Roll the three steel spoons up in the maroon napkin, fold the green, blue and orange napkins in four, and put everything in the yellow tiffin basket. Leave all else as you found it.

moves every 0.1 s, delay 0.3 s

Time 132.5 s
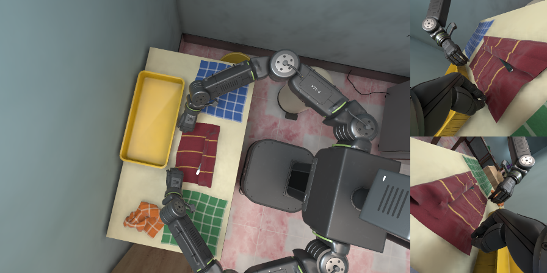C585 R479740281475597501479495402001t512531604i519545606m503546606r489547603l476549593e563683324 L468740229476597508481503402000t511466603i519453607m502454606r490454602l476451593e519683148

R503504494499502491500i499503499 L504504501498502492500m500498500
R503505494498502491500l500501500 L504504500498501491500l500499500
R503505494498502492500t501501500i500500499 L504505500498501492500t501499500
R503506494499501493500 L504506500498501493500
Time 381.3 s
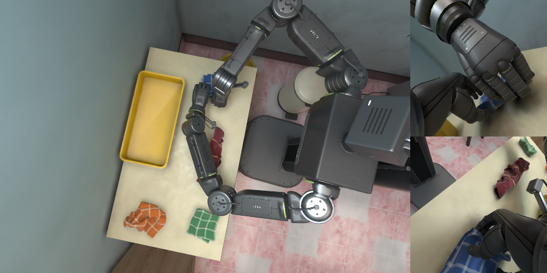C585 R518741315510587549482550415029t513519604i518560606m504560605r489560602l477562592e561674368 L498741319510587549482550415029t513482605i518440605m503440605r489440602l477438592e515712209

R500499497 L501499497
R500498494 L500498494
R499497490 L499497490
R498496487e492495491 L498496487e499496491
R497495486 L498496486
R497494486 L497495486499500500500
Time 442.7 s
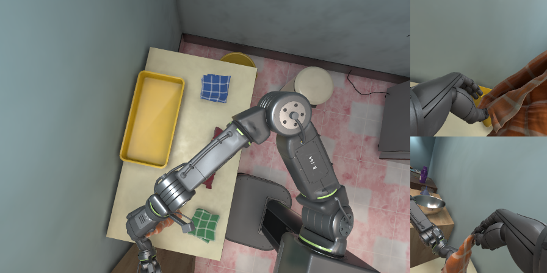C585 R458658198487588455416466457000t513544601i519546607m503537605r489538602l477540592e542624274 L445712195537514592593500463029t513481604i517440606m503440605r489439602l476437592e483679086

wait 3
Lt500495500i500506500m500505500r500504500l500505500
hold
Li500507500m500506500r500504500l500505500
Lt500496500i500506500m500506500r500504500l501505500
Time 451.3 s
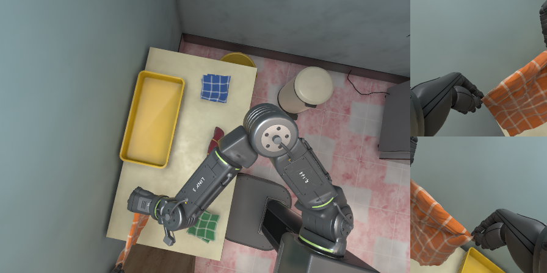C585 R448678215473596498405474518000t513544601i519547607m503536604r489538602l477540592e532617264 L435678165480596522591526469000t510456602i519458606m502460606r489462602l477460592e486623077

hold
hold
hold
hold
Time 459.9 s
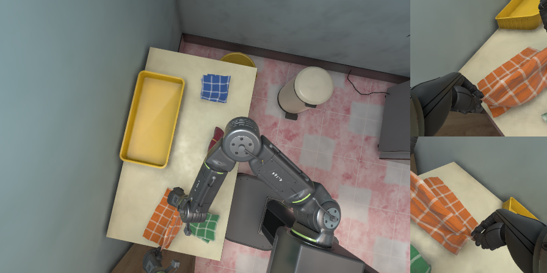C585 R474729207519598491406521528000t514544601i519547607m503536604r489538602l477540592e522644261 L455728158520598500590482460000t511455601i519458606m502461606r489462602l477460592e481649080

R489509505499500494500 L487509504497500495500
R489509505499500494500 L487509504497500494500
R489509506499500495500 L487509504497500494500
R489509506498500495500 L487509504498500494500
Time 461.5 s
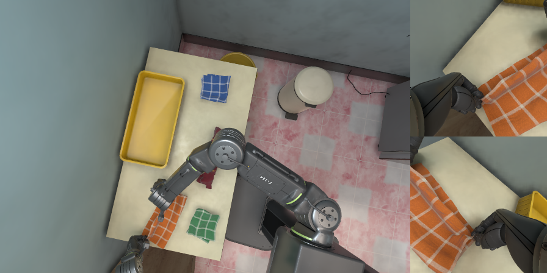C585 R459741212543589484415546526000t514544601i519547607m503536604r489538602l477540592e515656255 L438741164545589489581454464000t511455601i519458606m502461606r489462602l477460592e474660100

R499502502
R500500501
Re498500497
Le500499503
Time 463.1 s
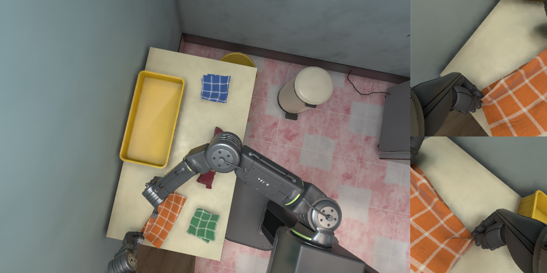C585 R455743214545587481417548527000t514544601i519547607m503536604r489538602l477540592e513659253 L434743166548587487579451463000t511455601i519458606m502461606r489462602l477460592e473664106

R501499501
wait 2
R502499501500500500500t502515491i497482492m501497497r500502500l500501500 Lt505485491i497516492m502506495r500498500l500498500
Rt500500498i498493496m500507500r500507500l499506501 L500498499t503501499i499501499m501497499r500493500l498492501
R503498500t499482503i499507499m499516502r498518501l499518501 L501497498t502519503i500489500m501484500r498482501l498483501
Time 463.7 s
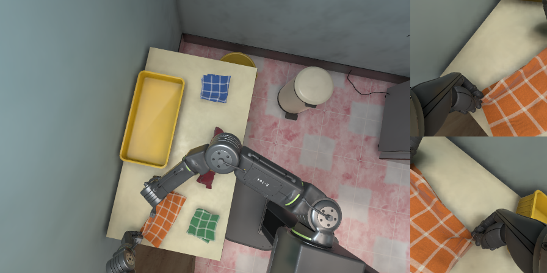C585 R454743214545587481418549528000t514544601i519547607m503536604r489538602l477540592e512660252 L433743167548587486578451462000t511455601i519458606m502461606r489462602l477460592e473665108

R503497500t498475504i499511499m499518501r499518500l500519500 L501496498t502525504i499484501m501480502r499482500l500483500
R503496500t498471504i500512498m499516500r501513500 L502496498t502531505i499483500m501485500r501487500
R503496499t499485501i499508499m500511499r501507499l501507499 L502496500t501519502i498490499m501491499r501493500
R502496499t499496500i498503500m500506500r501503500 L503496500t500506500i499496499l501496499
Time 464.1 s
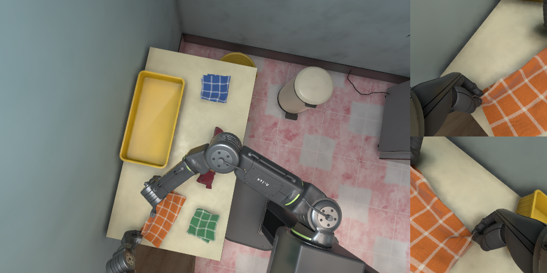C585 R455743214545587481418549529000t515537602i519551606m504546605r488550603l475552593e513659253 L433743166547587486579451462000t511459600i519452606m502454605r488450603l475449593e473665108

R502497499 Lt500499500i500500499m500498500r500498500
R502497500i500499500 L502497499i500501500
Rt500501500
hold
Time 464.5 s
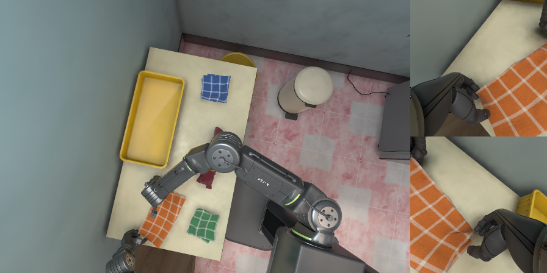C585 R455742214545587481418549528030t513518604i518561605m503560605r489560602l477562592e513659253 L433742166547587486579451462030t513483604i517439605m503440605r489440602l476440592e473664107

hold
R499498500500500501500 L499499499501500501500
R496497501 L497498499
R493496502501500502500 L493498498501500502500
R491495502501500503500 L491497497501500503500
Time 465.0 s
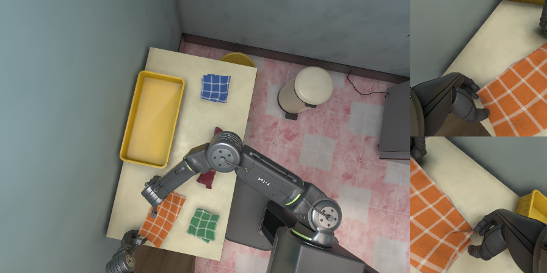C585 R456742214545587481418549528028t512519604i518559605m503560605r489560602l477562592e513658253 L433742166547587486579451462028t513481605i517440605m503440605r489440602l477438591e473664107

R490494502501500504500 L489496497502500504500
R490493502501500505500 L489494497502500505500
R491491502502500506500 L490492497503500505500
R492489502502500507500 L492490498503500506500
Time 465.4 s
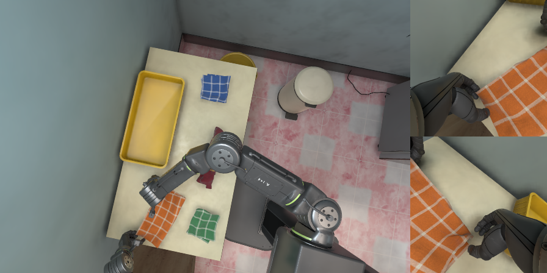C585 R453740215543588482417547529028t512519604i518559605m503560605r489560602l477562592e513658253 L431741165545588487580453461028t513481605i517440605m503440605r489440602l477438591e473664106

R494488502503499507500 L494489498503501507500
R496487501503498508500 L496487498503502508500
R498486501503498508500 L497486498503503508500e501488492
R500485500502498508500e505486503 L499485499503503508500
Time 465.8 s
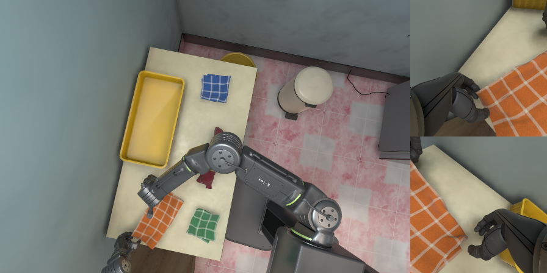C585 R450738216538591483414542529028t512519604i518559605m503560605r489560602l477562592e513657253 L427739165541591490582458460028t513481605i517440605m503440605r489440602l477438591e473663105

R502485500502497508500 L500485499502503508500
R503485499503497508500 L501485499502503508500
R503486499502497508500 L502486499502504507500
R503487499502497507500 L503488499502503506500
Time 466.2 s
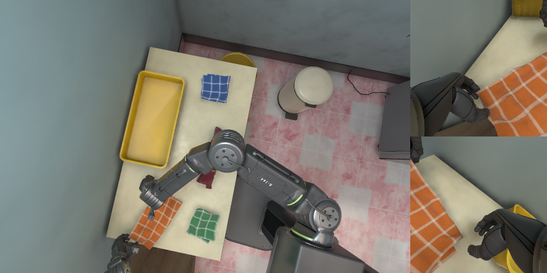C585 R448734216530595487410532529028t512519604i518559605m503560605r489560602l477562592e514653254 L425735164532595492584468456028t513481605i517440605m503440605r489440602l477438591e474659101

R502490499501498505500 L502490499502503505500
R501492499501498504500 L502493499502502504500
L501495500
R501498500 L501497499
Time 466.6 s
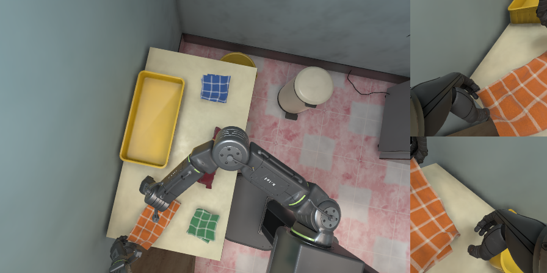C585 R448729216522597490406523526028t512519604i518559605m503560605r489560602l477562592e516649255 L425731164524597493585476453028t513481605i517440605m503440605r489440602l477438591e474656098

R502499500
hold
hold
hold
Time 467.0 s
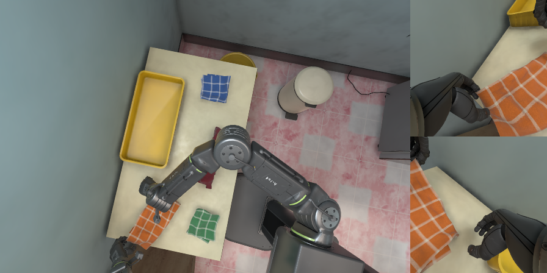C585 R448728216519598491405521525028t512519604i518559605m503560605r489560602l477562592e517648256 L425729164521598494585479451028t513481605i517440605m503440605r489440602l477438591e475655096

L501502500500500501500
L500504501
L499508502
L498510502501500502500
L498512502
L498513501501500502500
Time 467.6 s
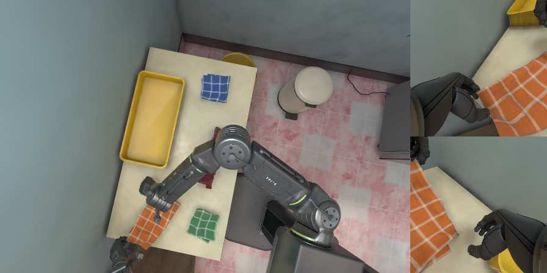C585 R448728216519598491405521525028t512519604i518559605m503560605r489560602l477562592e517648256 L425730164520598494585479451028t513481605i517440605m503440605r489440602l477438591e475655096

L498514502501500502500
L498513502501500502500
L498513502501500503500
L498513502e499508506
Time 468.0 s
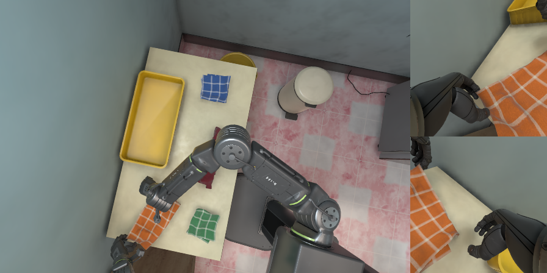C585 R448728216519598491405521525028t512519604i518559605m503560605r489560602l477562592e517648256 L424734165519598495585481451028t513481605i517440605m503440605r489440602l477438591e474657097

L498512502501500502500e499506507
L499510501501500502500
L500508501
L500506501
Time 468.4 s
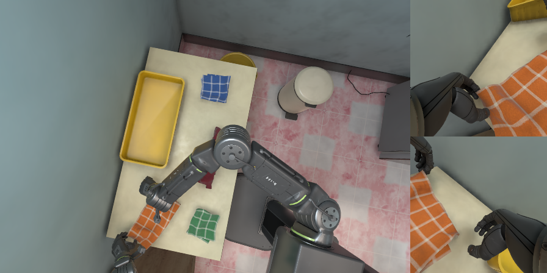C585 R448728216519598491405521525028t512519604i518559605m503560605r489560602l477562592e517648256 L423738166516599496585484451028t513481605i517440605m503440605r489440602l477438591e474660098

hold
hold
hold
hold
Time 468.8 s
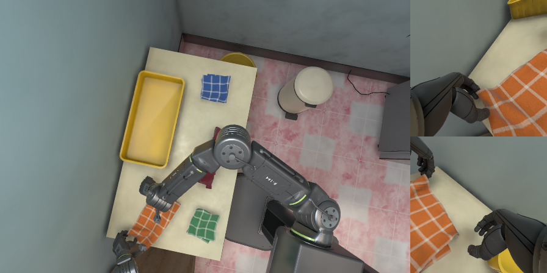C585 R448728216519598491405521525028t512519604i518559605m503560605r489560602l477562592e517648256 L422741166515599497586485451028t513481605i517440605m503440605r489440602l477438591e474661100

Lm500491500r501490500l503499501
Lm500488502r501488501l503492499
Lm500488501r501488501l502492499
Lm500489500r500488500l500492499
Lm500490499r499488499
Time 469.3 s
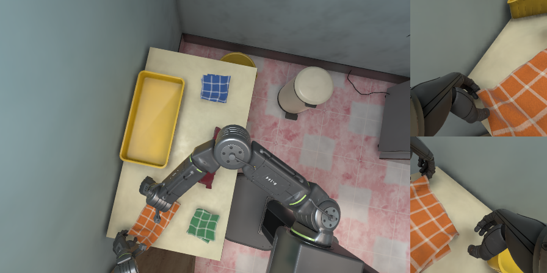C585 R448728216519598491405521525028t512519604i518559605m503560605r489560602l477562592e517648256 L422742166515599497586485450029t513481605i517440605m503438605r489437602l477438592e474662100

Lm500491499l499497500
Ll499497500
hold
Ll500497500
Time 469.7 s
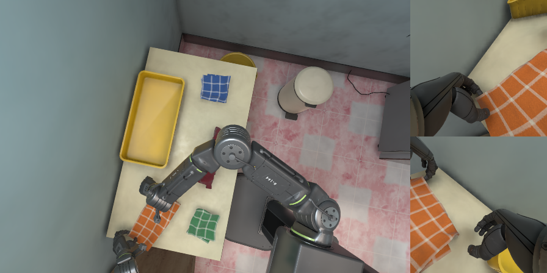C585 R448728216519598491405521525028t512519604i518559605m503560605r489560602l477562592e517648256 L422742166515599497586485450037t513481605i517440605m503422606r490421603l479428591e474662100

Ll500497499
Ll499496499
Ll499496499
hold
Ll499496498
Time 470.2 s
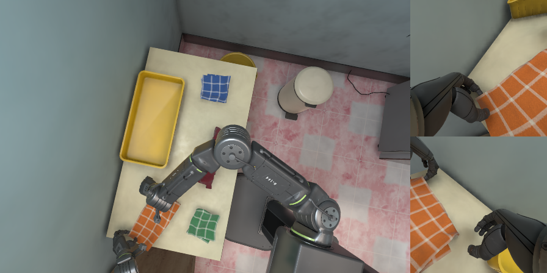C585 R448728216519598491405521525028t512519604i518559605m503560605r489560602l477562592e517648256 L422742166515599497586485450039t513481605i517440605m503417605r489416602l478423591e474662100

R501499499500498501500 L499497500501500501500
R500500498501495502500 L496493501501501502500
R499500497501492504500 L495488501502502503500
R498500497501490505500 L496485500501505503500
R498499496501489505500 L499483499502507504500
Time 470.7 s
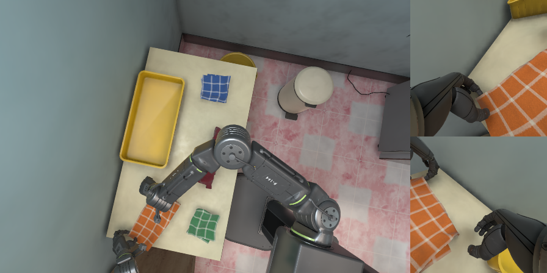C585 R448728216519598491405521524028t512519604i518559605m503560605r489560602l477562592e517648256 L422742166514599497586486450039t513481605i517440605m503417605r489416602l477419589e474662100

R498499496501488505500 L501482498501509504500
R498499495500488504500 L503481498502510504500
R498499495500488504500e500501501 L504481498502510504500
R498499496500490504500 L504485498502508503500
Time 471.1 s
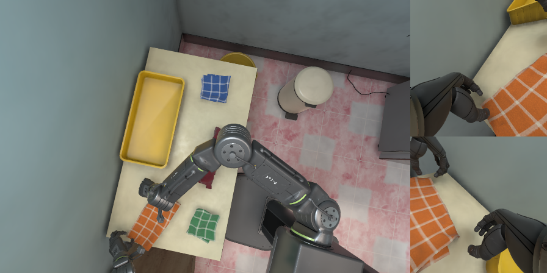C585 R447728215515599495402516514028t512519604i518559605m503560605r489560602l477562592e518648257 L420737166511599498583490446039t513481605i517440605m503417605r489416602l477419589e474660098

L503490499501505502500
hold
R501500500 L501498500500501500500l500498499
hold
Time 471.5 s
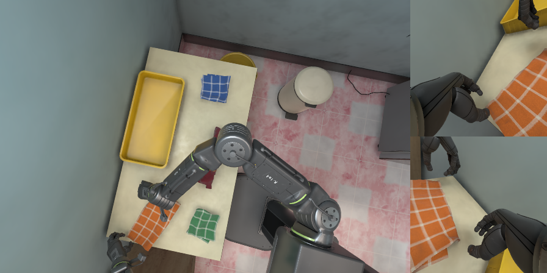C585 R446728214511599497401511501028t512519604i518559605m503560605r489560602l477562592e518648258 L421732166506600499578495437039t513481605i517440605m503417605r489416602l477419589e475658094

hold
hold
R503500500500497502500t500499500i500501500r500501500l500501500
R504501500500494505500e505509509
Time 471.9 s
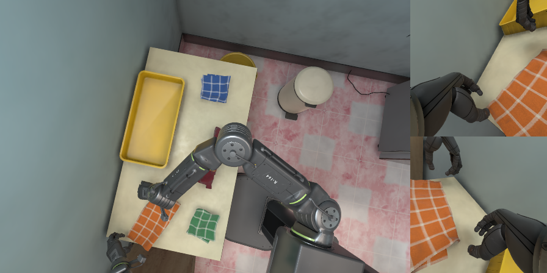C585 R446728214510599497401510500028t512519604i518559605m503560605r489560602l477562592e518648258 L421731166506600499577495436039t513481605i517440605m503417605r489416602l477418589e475658093

R506503500500491509500e510515516
R507504501500489513500
R508505501499487515500
R509505501499486515500
R509505500498485515500
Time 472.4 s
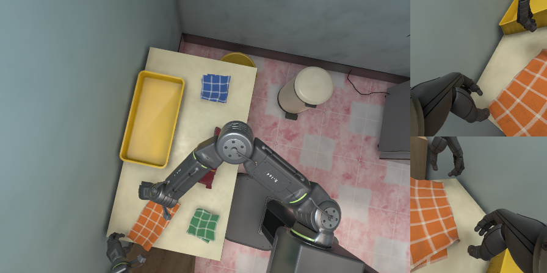C585 R447729214506600497400506495029t512518604i518560605m503560605r489561602l477563592e520650260 L421731166506600499577495436039t513481605i517440605m503417605r489416602l477418589e475658093

R509506500498485515500
R508506500497485515500
R508507500496486515500
R507507500495486515500
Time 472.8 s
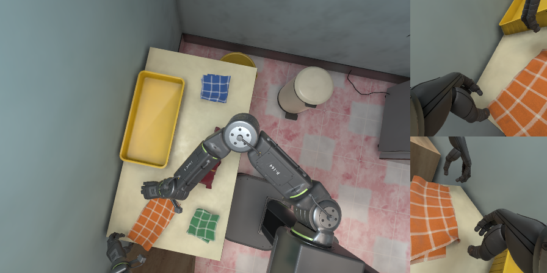C585 R448730214490599496403490480029t512518604i518560605m503560605r489561602l477563592e525656267 L421731166506600499577495436039t513481605i517440605m503417605r489416602l477418589e475658093

R506508500494486515500
R505509499494486514500
R504511498493486514500
R503512497493486514500
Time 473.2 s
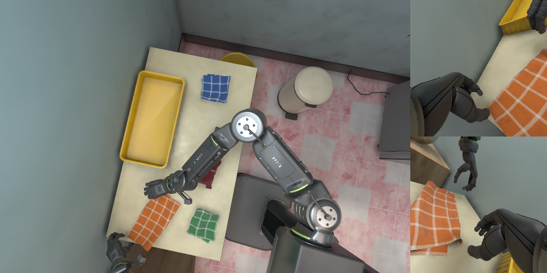C585 R450732214475596489410473465030t512518604i518560605m503560605r489561602l477563592e532665273 L421731166506600499577495436039t513481605i517440605m503417605r489416602l477418589e475658093

R502513496492486513500
R501515495492486513500
R500516494492486512500
R498516494493489509500
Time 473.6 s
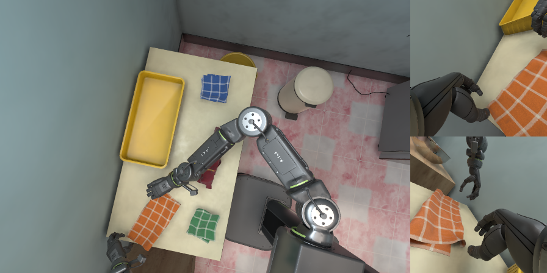C585 R451736213463590478422457454030t512518604i518560605m503560605r489561602l477563592e539677277 L421731166506600499577495436039t513481605i517440605m503417605r489416602l477418589e475658093

R497514493495493506500
R496510493
R497507494
R498504496
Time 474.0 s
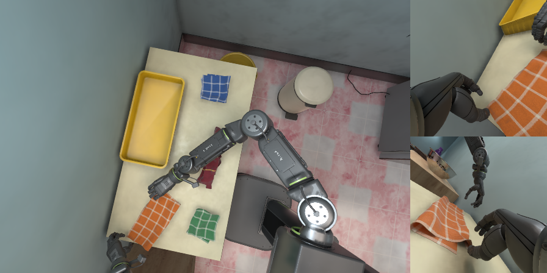C585 R450740211456582464437443448030t512518604i518560605m503560605r489561602l477563592e543690275 L421731166506600499577495436039t513481605i517440605m503417605r489416602l477418589e475658093

hold
hold
hold
R498500497
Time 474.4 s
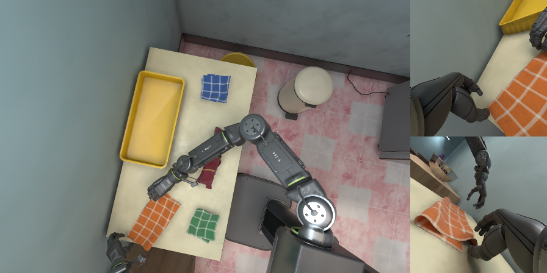C585 R449743209455580461440440447029t512519604i518560605m503560605r489561602l477563592e542695272 L421731166506600499577495436039t513481605i517440605m503417605r489416602l477418589e475658093

R496500495t501498501
R494500494
R494500493
R494501493t500497501
R494501493
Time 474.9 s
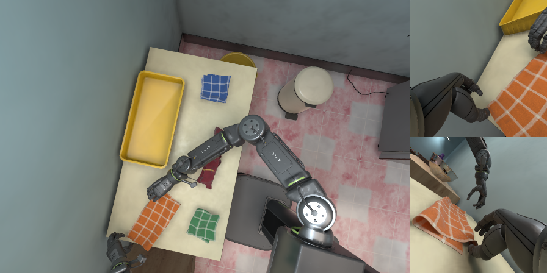C585 R448743208455580461440440447028t513520604i518560605m503560605r489561602l477563592e541695272 L421731166506600499577495436039t513481605i517440605m503417605r489416602l477418589e475658094

R495501492t500496500
R495501492
Rt500495500
Rt500495501
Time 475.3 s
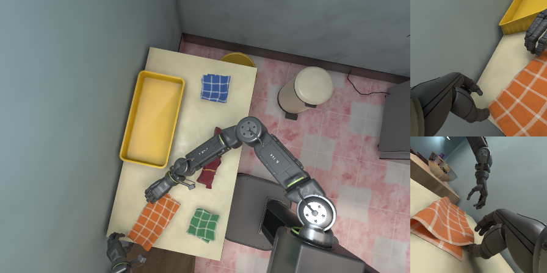C585 R446743206455580461439440447027t513520605i518560605m503560605r489561602l477563592e539695270 L421731166506600499577495436039t513481605i517440605m503417605r489416602l477418589e475658094

Rt500495501
Rt500494501
hold
R500501499
Rt500502500i500496500m500496500r500494500l500495500
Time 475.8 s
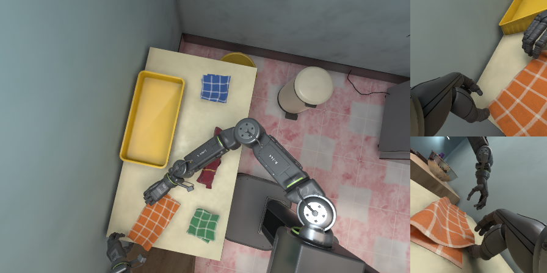C585 R445743204455580461439440447028t513519604i518560605m503560605r489561602l477563592e538695269 L421731166506600499577495436039t513481605i517440605m503417605r489416602l477418589e475658094

R501501499t500503500
R502500500t500504500i500496500m500496500r500494500l500495500
Rt500503500i500496500m500496500r500494500l500494500
R503498501t500503500i500496500m500496500r500494500l500494500
R503498502t500503500i500496500m500496500r500494500l501494500
R504498502t500503500i500496500m500496500r500494500l501494500
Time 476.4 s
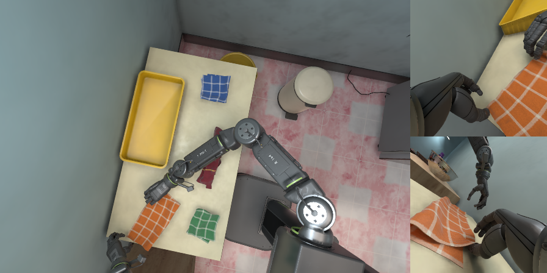C585 R445744204455580461439440447021t513523604i518556605m503556605r489554602l476558592e538696269 L420731166506600499577495436039t513481605i517440605m503417605r489416602l477418589e475658094

R504498502t500503500i500496500m500496500r500494500l500494500
R504498502t500504500i500496500m500496500r500494500l500494500
R503498502t500504500i500496500m500496500r500494499l500494500
Rt500504500i500495500m500496500r500494499l500494500
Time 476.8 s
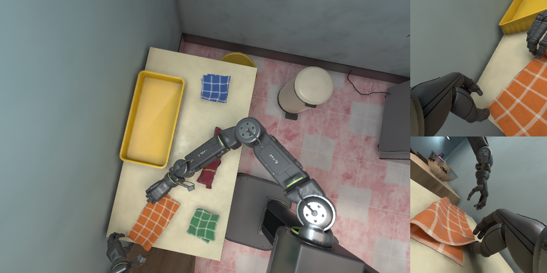C585 R446743205455580461439440447014t513525604i518552605m503551605r489548603l477551592e539696270 L421731166506600499577495436039t513481605i517440605m503417605r489416602l477418589e475658093

R502499501t499504500i500495500m500495500l500495499
R502499500t499504500i500495500m500495500r500498500
Rt500504500i500495499m500495500
Rt500505500i500495499m500495500
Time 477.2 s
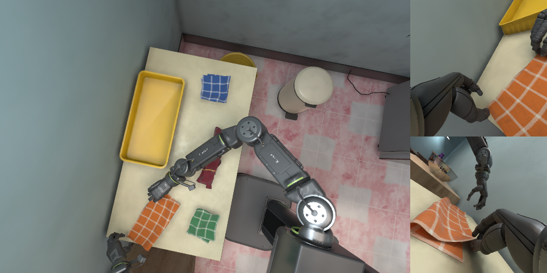C585 R446743206455580461439440447003t513530604i518546605m503546605r489539602l476542592e539695270 L421731166506600499577495436039t513481605i517440605m503417605r489416602l477418589e475658093

Rt500506500i499495498
Rt500507499
Rt501509497m500497498
Rt503520492i499490497m501493497
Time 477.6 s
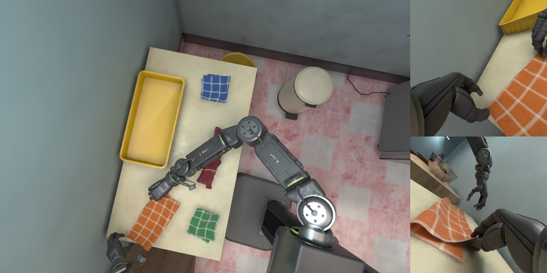C585 R447743206455580461439440447000t512532605i519543606m503541606r489538602l477540591e540695271 L421731166506600499577495436039t513481605i517440605m503417605r489416602l477418589e475658093

Rt505530485i498485493m501491495
Rt505532483i498483492m501490494
hold
hold
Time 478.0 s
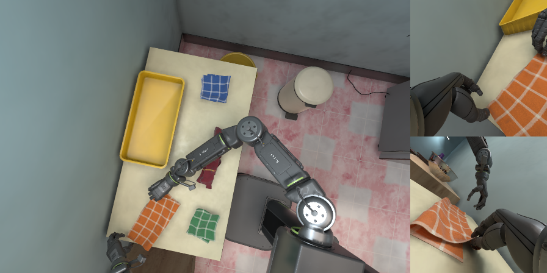C585 R447743206455580461439440447000t512534605i519542605m503540606r489538602l477540591e540695271 L421731166506600499577495436039t513481605i517440605m503417605r489416602l477418589e475658093

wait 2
R502496499
R503493499
R505489498
R506486497
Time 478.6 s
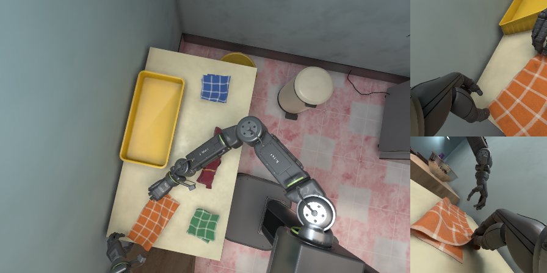C585 R447743206455580461439440447000t511536604i517541605m504541606r489538602l477540591e540695271 L421731166506600499577495436039t513481605i517440605m503417605r489416602l477418589e475658093

R507485496
R507484495
R507484495
R508484494
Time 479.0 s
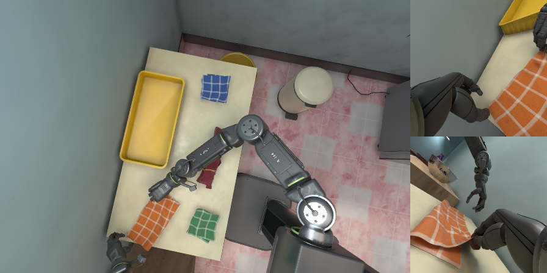C585 R448740205455580461439440447000t511536604i517541605m504541606r489538602l477540591e540693272 L421731166506600499577495436039t513481605i517440605m503417605r489416602l477418589e475658093

R509485493
R509486493
R510487492
R510487491
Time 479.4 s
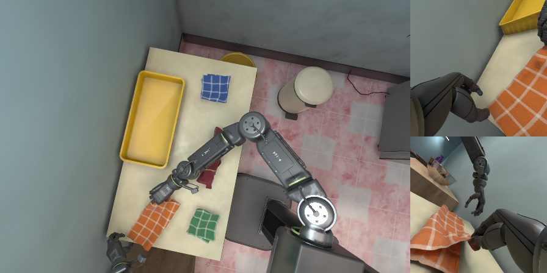C585 R450735204455580461439440448000t511536604i517541605m504541606r489538602l477540591e541690274 L421731166506600499577495436039t513481605i517440605m503417605r489416602l477418589e475658093

R510488490
R510489490
R511489489
R511490489
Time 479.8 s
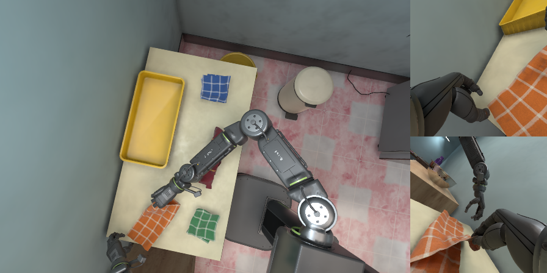C585 R453731201455580461439440447000t511536604i517541605m504541606r489538602l477540591e542688275 L421731166506600499577495436039t513481605i517440605m503417605r489416602l477418589e475658093

R512491488
R512492488
R512493487
R512494487
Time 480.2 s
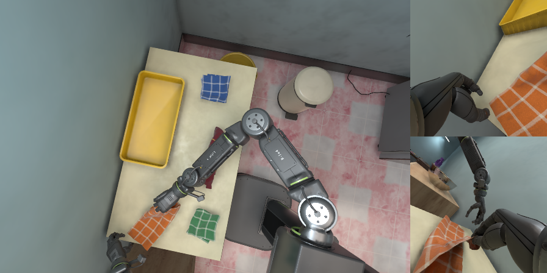C585 R456727198455580461439440447000t511536604i517541605m504541606r489538602l477540591e542686276 L421731166506600499577495436039t513481605i517440605m503417605r489416602l477418589e475658093

R511496487
R512497487
R512498486
R512498486
